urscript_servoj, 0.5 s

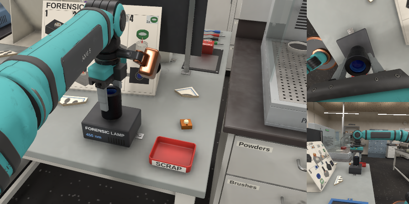R joints -28 1 91 0 88 104, 599 280 113, 0 0 -100, 97 23 0, 58. Camera 156 -203 561, 65 50 -57, 62 -79 2
servoj([-0.4807, 0.0146, 1.5920, -0.0004, 1.5313, 1.8189])
rq_move(121)

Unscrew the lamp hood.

servoj([-0.4799, 0.0138, 1.5917, -0.0003, 1.5338, 1.4154])
rq_move(144)
